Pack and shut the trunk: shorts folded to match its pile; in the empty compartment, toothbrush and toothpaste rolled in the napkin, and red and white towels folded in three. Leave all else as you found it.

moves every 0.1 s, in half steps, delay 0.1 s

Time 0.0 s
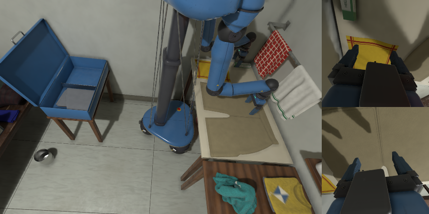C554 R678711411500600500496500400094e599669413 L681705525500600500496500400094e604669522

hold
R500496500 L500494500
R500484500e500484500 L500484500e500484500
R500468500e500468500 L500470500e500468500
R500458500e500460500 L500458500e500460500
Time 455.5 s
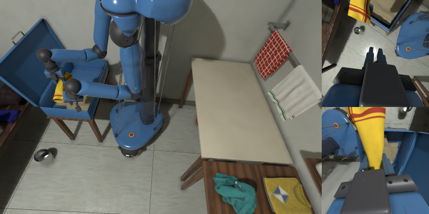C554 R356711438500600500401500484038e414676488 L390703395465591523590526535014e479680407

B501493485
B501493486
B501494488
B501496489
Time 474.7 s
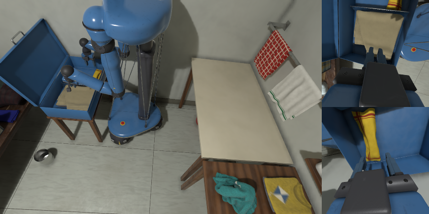C554 R364760543498600499400498510058e445713540 L361735456475592530596527497014e449712432

R493464481499528512500 L494488487479492508540
R493464481496528511500 L495488489479492508540
R491466482496528511500 L495488489479494506536
R491466482498528510500 L495488489479494506500
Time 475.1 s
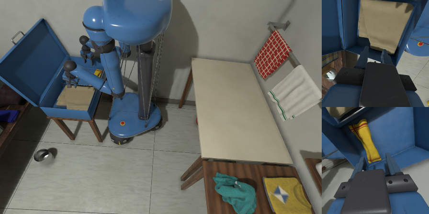C554 R362751539487599500407488534058e447713540 L360732453468594511594533497053e449712431

R494464483496528511500 L495486489481492507500
R493470481494528510500 L494486492488496508500
R492478479491530509500 L492488497496500506500
R492480479487530509500 L492490497499500507500
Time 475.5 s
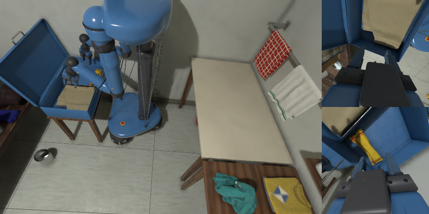C554 R361745535481598499416484552058e448712540 L359729451463593501593537497060e448712430

R492480479487530509500 L492488497500500509500
R491480482489532510500 L493488499500500509500
R491480482489532510500 L492488497501500506500
R493480481487530509500 L492488497501500506500
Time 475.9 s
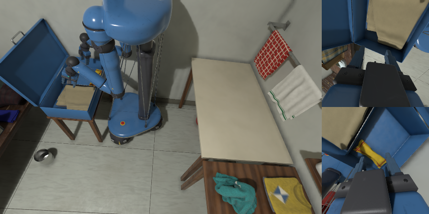C554 R359740530472596496435484574058e449712541 L357726451457590502590543497060e449712430

R492480479487530509500 L492486497500500509500
R492480479487532509500 L493488499500500509500
R493480481487532511500 L493488499500500509500
R491480482489530510500 L492486497501500506500
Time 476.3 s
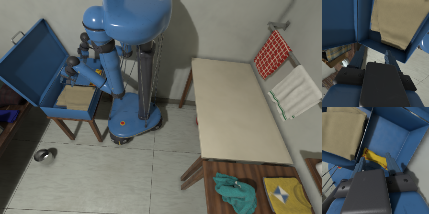C554 R357736526464593494456488589058e451712541 L355724450451587501587549497060e450712430

R491480482488530508500 L492486497501500506500
R491478482487532509500 L492488497500500509500
R493480481487532509500 L493488499500500509500
R493480481489530510500 L493486499499500507500
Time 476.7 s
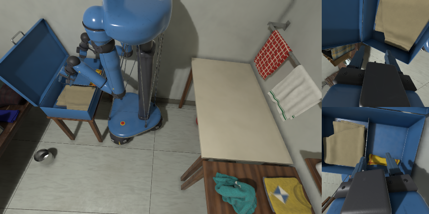C554 R355732522457590495477494597058e451712542 L353721450447585502585553497060e451712430

R491478482489530510500 L492486497499500507500
R492480484487530509500 L492488497502500508500
R494480483487530509500 L493488499502500508500
R493480481487532511500 L493488499499500507500
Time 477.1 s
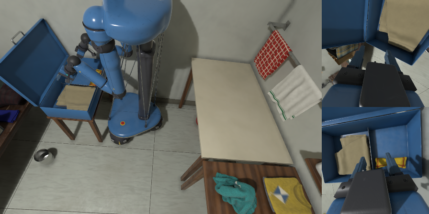C554 R353727518449586499504504600058e451712542 L351718449441581502581559498060e451712429

R491478482487532509500 L492488497499500507500
R491480482482528509500 L492486497500500509500
R491482482478526509500 L493488499502500508500
R493482481475526508500 L493488499501500506500
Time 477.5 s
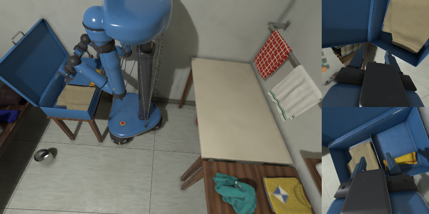C554 R352723514444583500523516596058e449712542 L350716449437578502578563497060e452712429

R493480481475526508500 L493486499499500507500
R493482481476524510500 L493486499500500509500
R490482480476524510500 L493488499502500508500
R491480482476526510500 L492488497502500508500
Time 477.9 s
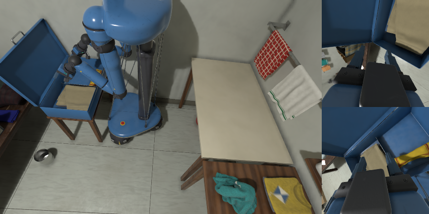C554 R350719510438578496540535585058e449712542 L348713449433574502574567498060e453712429

R493480481476526510500 L491488500499500507500
R493480481475526508500 L491488500499500507500
R491480482475526508500 L493486499500500509500
R491482482476524510500 L492486497500500509500
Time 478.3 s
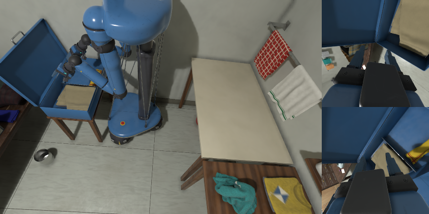C554 R348714506432573495553553566058e448712542 L346710449428570502570572498060e453712429

R491482482476524510500 L493488499501500506500
R491480482476526510500 L493488499502500508500
R491480482475526508500 L492488497500500509500
R493480481475526508500 L492488497499500507500
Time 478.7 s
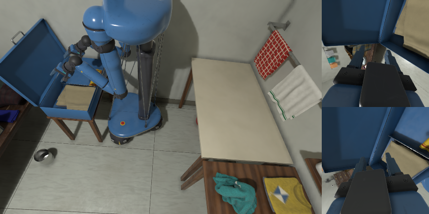C554 R346710501425566496560569540058e446713541 L344707448424565503565576498060e454712429

R492480484476526510500 L493486499499500507500
R492480484476524510500 L493486499500500509500
R492480484476524510500 L493488499502500508500
R492482484476526510500 L493488499501500506500
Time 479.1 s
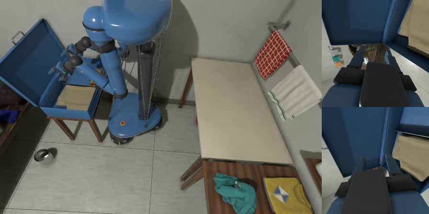C554 R344705497420560500560579514058e444713539 L342704448420560503560580498060e455712429

R493484486478524509500 L495488498499500507500
R496488491487514504500
L498498501501500502500
hold
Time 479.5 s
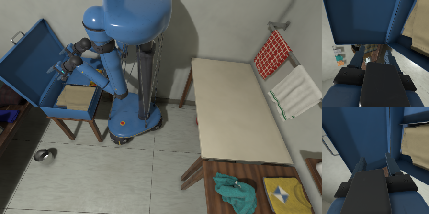C554 R343703495418557503557582498058e442712538 L341703448418557503557582498060e455711429

R500500500500500500500
hold
hold
B500502506
B499505516
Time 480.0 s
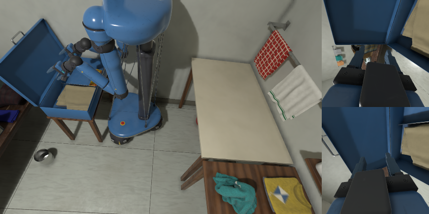C554 R343703494418557502557582499058e441712537 L342703447418557502557582498060e455711428

L501500497 B497509527
B496513537
B496516547
B495518556
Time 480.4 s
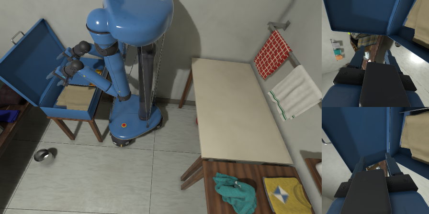C554 R344703479418557495557582504058e439712532 L347703432418557495557582504060e461711425

B494520563
B493522569
B493523573
B492524575
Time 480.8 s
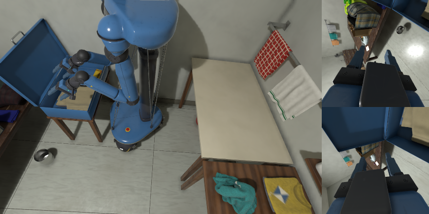C554 R350703446421557478555582515058e433712518 L363703400421557478555582515060e475711416

B492525576
B493524575
B493523571
B493522567
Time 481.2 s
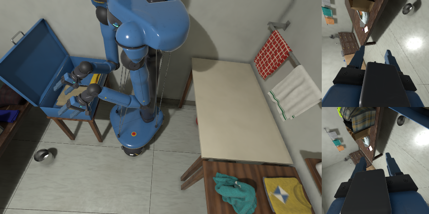C554 R366703410428557461550582528058e430712499 L389703368428557461550582528060e494711410

B494520562
B495517555
B496514545
R499500503 B497511535
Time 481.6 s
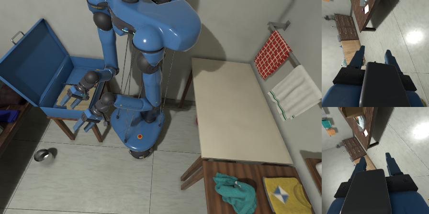C554 R386703383437557447544582537058e431712481 L417703347437557447544582537060e514711409

B498508525
B499505514
B500502505
B500501506
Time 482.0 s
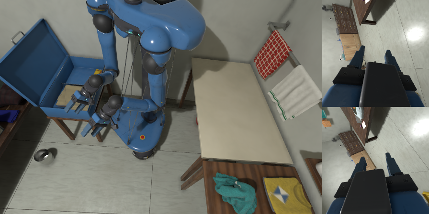C554 R392703377440557444542582539058e432712477 L425703342440557444542582539060e518711409

B500501513
B499502520
B498502527
B498503534
